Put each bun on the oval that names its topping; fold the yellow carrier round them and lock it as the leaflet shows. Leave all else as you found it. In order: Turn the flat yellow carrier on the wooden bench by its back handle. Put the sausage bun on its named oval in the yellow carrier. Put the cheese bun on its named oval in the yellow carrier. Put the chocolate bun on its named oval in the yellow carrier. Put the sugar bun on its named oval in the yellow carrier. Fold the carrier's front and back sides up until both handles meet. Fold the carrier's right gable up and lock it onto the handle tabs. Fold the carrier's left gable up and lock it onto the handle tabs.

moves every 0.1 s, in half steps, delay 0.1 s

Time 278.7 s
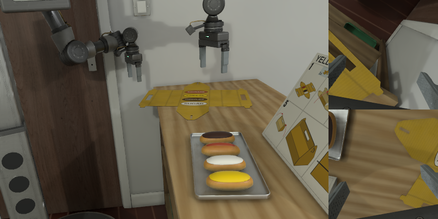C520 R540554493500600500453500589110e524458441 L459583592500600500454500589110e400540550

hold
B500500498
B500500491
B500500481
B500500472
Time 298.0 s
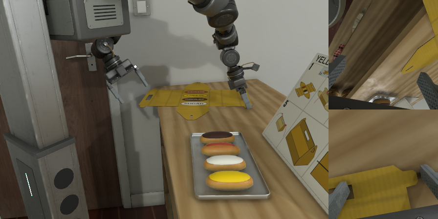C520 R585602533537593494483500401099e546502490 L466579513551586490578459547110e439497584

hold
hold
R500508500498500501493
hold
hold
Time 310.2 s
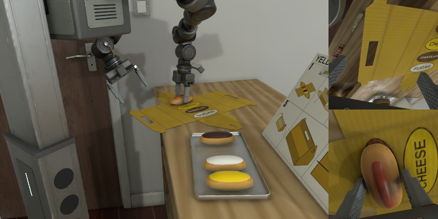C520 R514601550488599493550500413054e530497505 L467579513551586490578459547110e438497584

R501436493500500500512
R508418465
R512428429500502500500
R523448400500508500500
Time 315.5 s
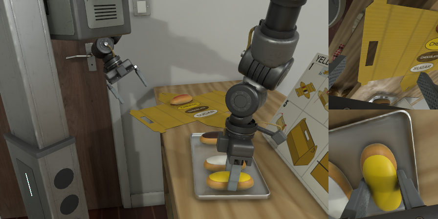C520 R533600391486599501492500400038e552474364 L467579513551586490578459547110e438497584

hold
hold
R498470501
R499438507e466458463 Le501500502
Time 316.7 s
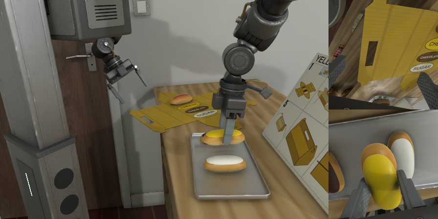C520 R536585425486599499505500400039e562480379 L467579513551586490578459547110e439497584

R520498619500484500500e556532615
R518498620500484500500
R515500622500484500500
R506500622500484500500
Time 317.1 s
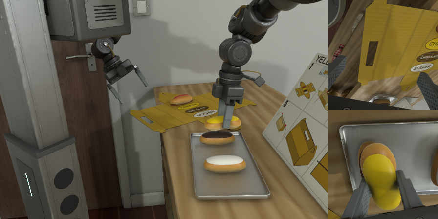C520 R540585448486599498516500401039e571486402 L467579513551586490578459547110e439497584

R494500621500484500500
R487498620500484500500e515510635
R479498617500484500500e507504637
R475500617500486500500e498504632
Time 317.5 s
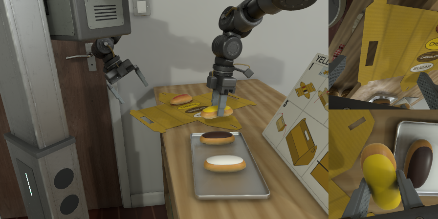C520 R538585472487599496527500404039e574489428 L467579513551586490578459547110e439497584

R468500618500486500500e488508630
R466498617502486499500
R463498616502486499500
R463500616502486499500
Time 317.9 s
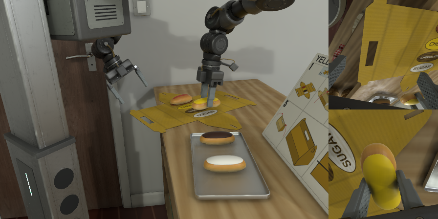C520 R532585494487599495536500407039e571490452 L467579513551586490578459547110e439497584

R463500616500486500500
R467500614500486500500
R469498615500484500500
R471500614502484499500
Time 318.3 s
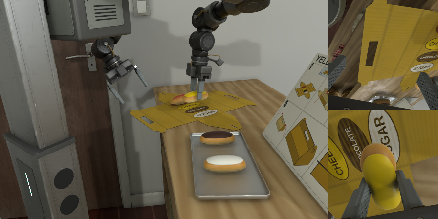C520 R525585517488599493545500411039e561491474 L467579513551586490578459547110e439497584

R478508602502488499500
R486518585
R495524563500498500500
R497524544
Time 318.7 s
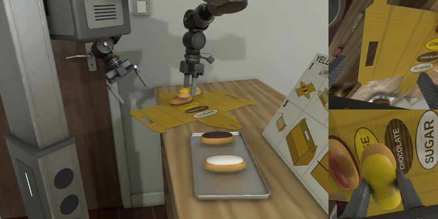C520 R521588534488599493550500413039e551493489 L466579513551586490578459547110e439497584

R500516522
hold
hold
hold
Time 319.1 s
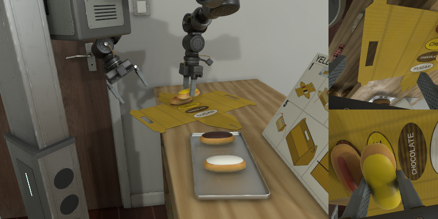C520 R521590537488599493550500413039e548494491 L467579513551586490578459547110e439497584

hold
R500524500
R500548500
R499560498
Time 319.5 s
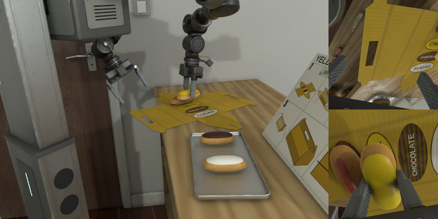C520 R521594537488599493550500413039e547496491 L467579513551586490578459547110e438497584

R502548499502500499515
R502528499
R503510496
R501502497500500500500
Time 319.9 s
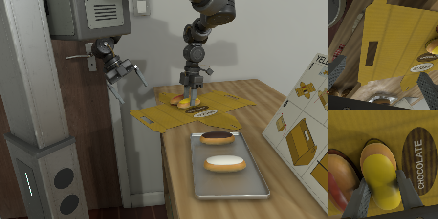C520 R522601537488599493550500413039e545501491 L467579513551586490578459547110e439497584

hold
hold
hold
hold
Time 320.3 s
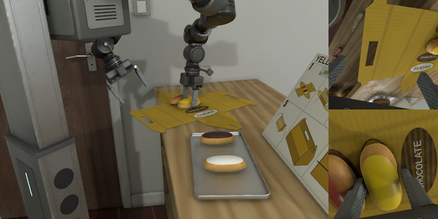C520 R522601537488599493550500413054e545501491 L467579513551586490578459547110e438497584

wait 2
R500468500e513472498
R501436493500500500512
R508418467
R515428430500502500500
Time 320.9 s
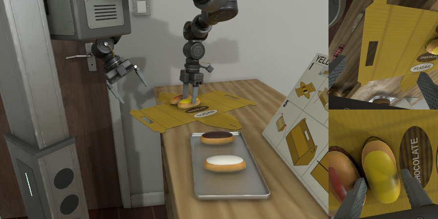C520 R522593536488599493550500413065e550494489 L467579514551586490578459547110e438497584

R523450402500510500500
R528470388498520501500
R528488384498524501500
R528492384499524503500
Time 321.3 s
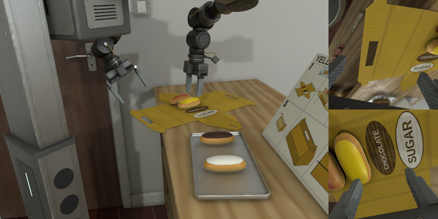C520 R527584517488599494542500409066e563490471 L467579513551586490578459547110e438497584

R527494382500522500500
R527494382500522500500e542492384
R527496382500522500500e533490384
R527498382498522501500e527488378
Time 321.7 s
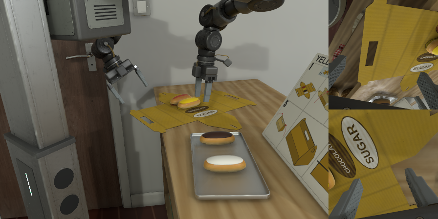C520 R532583495487599497528501404066e572490448 L467579513551586490578459547110e438497584

R527498382498522501500
R527498382498522501500
R527498382500522500500
R526496385500520500500
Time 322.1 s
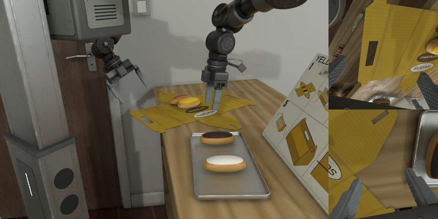C520 R538582472487599498513500401066e574487422 L467579513551586490578459547110e438497584

R523496397500518500500
R522498412498516501500
R517498434500514500500
R512498452500510500500
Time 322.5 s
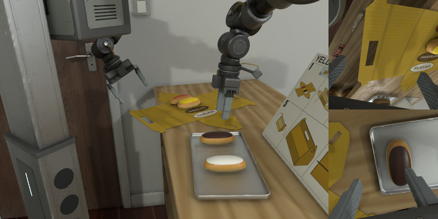C520 R542582453486599500501500400066e571484401 L467579513551586490578459547110e438497584

R505498473
hold
hold
hold
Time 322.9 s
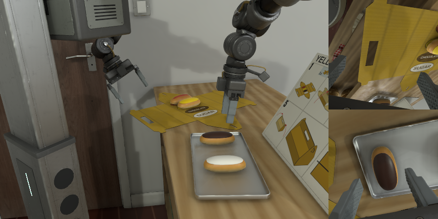C520 R543582448487599501498501400066e570483397 L467579513551586490578459547110e438497584

hold
hold
hold
R501500502
hold
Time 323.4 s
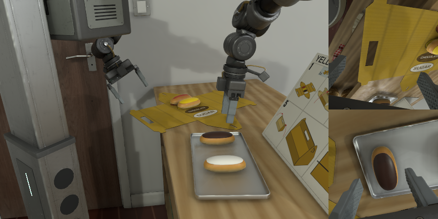C520 R543582448487599501498500400066e570483397 L467579513551586490578459547110e438497584

hold
hold
R495512498500502500500
R490526498
R488538497498502501500
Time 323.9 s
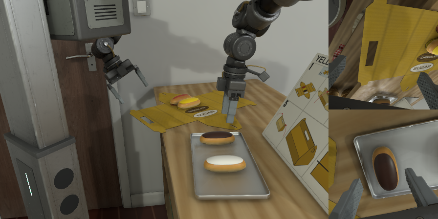C520 R543583448486599501497500400066e570485398 L467579513551586490578459547110e438497584

R488542497
R481552498500502500500e501526520
R476560501
R473558500
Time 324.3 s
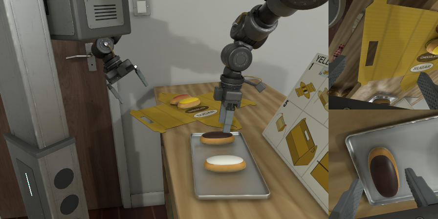C520 R540592448486599500496500400066e570490402 L467579513551586490578459547110e439497584

R479548502
R487528502
R494512501
hold
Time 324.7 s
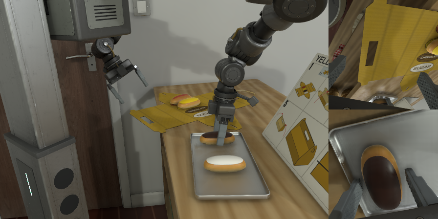C520 R536600448486599500496500400066e570494404 L467579513551586490578459547110e439497584

R498498501500500500474
R500498500
hold
hold
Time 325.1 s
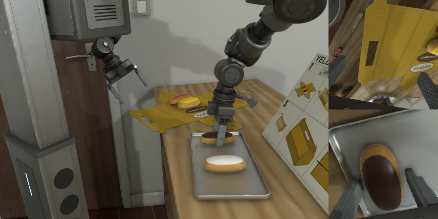C520 R536600448486599500496500400056e570494404 L467579513551586490578459547110e439497584

hold
hold
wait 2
R500470500
R499438507
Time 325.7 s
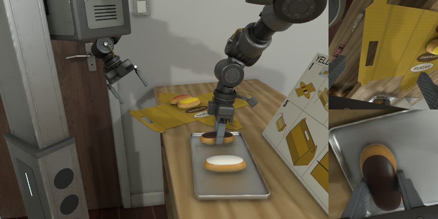C520 R536600448486599500496500400040e570494404 L467579513551586490578459547110e439497584

R497420535
R492426566500498500500
R491452596500486500500e522490600
R489480610498474501500
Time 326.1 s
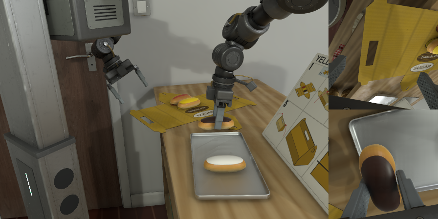C520 R535586456486599501497501400040e573489412 L466579513551586490578459547110e439497584

R490496616498468501500
R489500619500468500500
R488498617500470500500
R488498617500470500500
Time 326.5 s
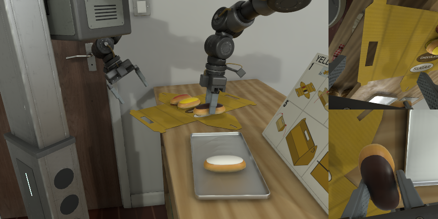C520 R533585478486599497518500402040e573491438 L467579514551586490578459547110e439497584

R488500617500470500500
R491500618500470500500e471494619
R491500618502468499500
R491500613502468499500
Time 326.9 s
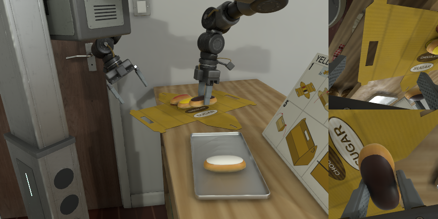C520 R531585501487599494537500407040e568490461 L467579513551586490578459547110e439497584

R489508601502478499500
R492518584500488500500
R494524561
R498524541
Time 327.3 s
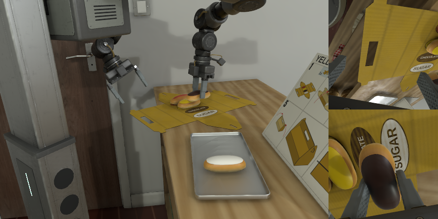C520 R529587520487599493550500413040e560492477 L466579513551586490578459547110e439497584

R499516521
hold
hold
hold
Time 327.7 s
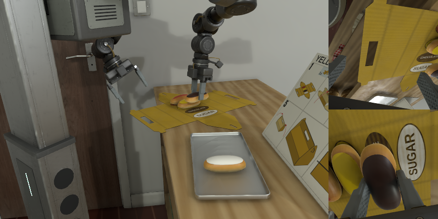C520 R529590524488599493550500413040e558493479 L467579513551586490578459547110e439497584

hold
R500524500
R500548500
R499558498
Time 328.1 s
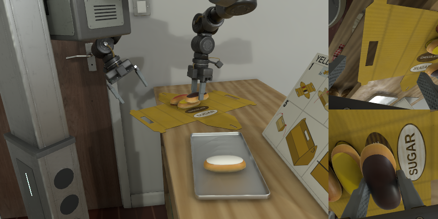C520 R529593524488599493550500413040e557496480 L467579513551586490578459547110e439497584

R502548499502500499514
R501528497
R501512497
R501500497
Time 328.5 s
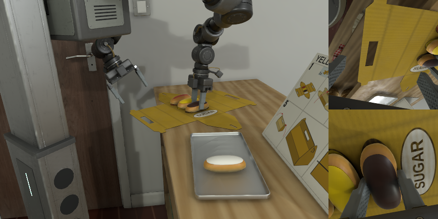C520 R529601524488599493550500413054e555500480 L467579513551586490578459547110e439497584

hold
hold
hold
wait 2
R499468498
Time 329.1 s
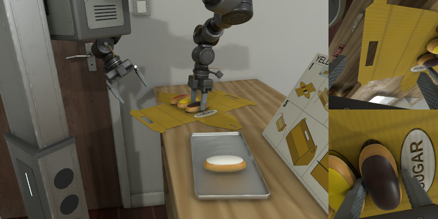C520 R529601524488599494550500413054e555500479 L467579513551586490578459547110e439497584

R501438493500500500512
R504420467
R507428432e548452443
R510448402498508501500e554464418
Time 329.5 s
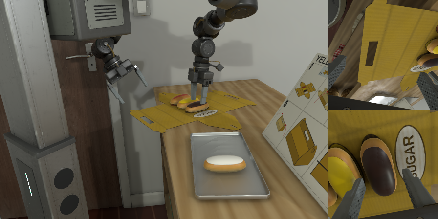C520 R530590520488599494550500413066e562492473 L466579514551586490578459547110e438497584

R512472387498514501500e550480402
R512490378498520501500
R514494378500520500500
R512494378500518500500
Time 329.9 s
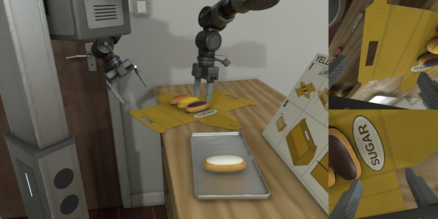C520 R532584498488599495541500409066e571490453 L467579513551586490578459547110e438497584

R512494378498518501500
R511496381498518501500
R511496381498518501500
R513496380500516500500
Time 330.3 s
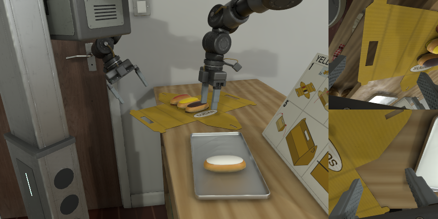C520 R535583475487599496529500404066e574489429 L467579513551586490578459547110e438497584

R513496380500516500500
R513498380500516500500e484476367
R513498380500516500500
R513498380498516501500
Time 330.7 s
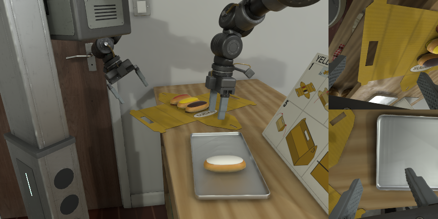C520 R537582452487599498519500402066e572484403 L467579513551586490578459547110e438497584

R511498381498518501500
R511498381500518500500
R512498383500516500500
R510496393500514500500
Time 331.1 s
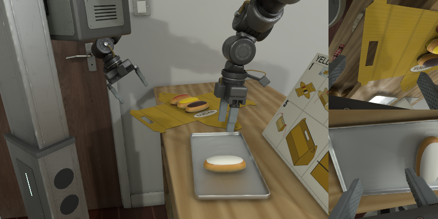C520 R540582429486599499507500400066e561478377 L467579513551586490578459547110e439497584

R509496409500512500500
R508498429500510500500
R507498450500508500500
R503500474
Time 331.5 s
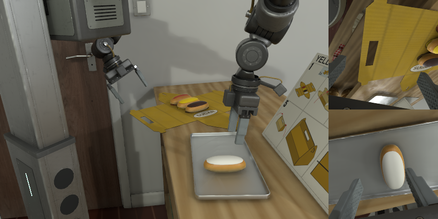C520 R542582412486599500499500400066e552472365 L467579513551586490578459547110e439497584

hold
R500500500
hold
hold
R496512500499502498500
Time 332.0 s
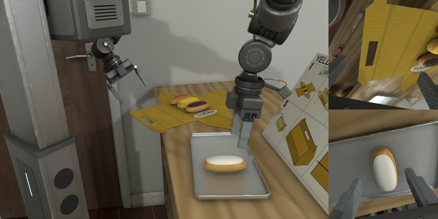C520 R542582410486599500498500400066e551471364 L467579513551586490578459547110e439497584

R489526501499504498500
R485538501500504500500
R484542499500504500500
R479552502
